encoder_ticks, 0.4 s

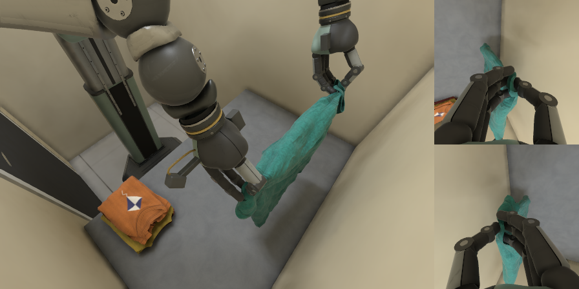R joints 105 14 -106 53 -63 7 -47, 802 -112 429, 45 12 -88, -89 2 -45, 1, tips 0 -19 142, 23 -7 143, 0 0 146, -23 -7 143. L joints 100 27 -92 51 -69 0 -65, 806 245 437, 46 -12 -88, 89 3 46, 2, tips 0 18 143, 23 4 144, 0 -1 147, -23 6 144. Torso joints 906. Base. Camera 877 -256 785, -40 41 -82, 74 68 -2
3240,2202,839,2648,1334,2123,1513,1,0,-19,142,23,-7,143,0,0,146,-23,-7,143,3183,2359,1004,2631,1263,2051,1304,2,0,18,143,23,4,144,0,-1,147,-23,6,144,906,0,0,2048

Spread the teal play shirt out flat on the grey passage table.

3240,2203,839,2648,1334,2123,1513,0,0,-12,140,23,-7,143,0,-7,143,-23,-8,143,3183,2359,1004,2630,1263,2051,1304,0,0,9,140,23,4,143,0,7,143,-23,7,143,906,0,0,2048
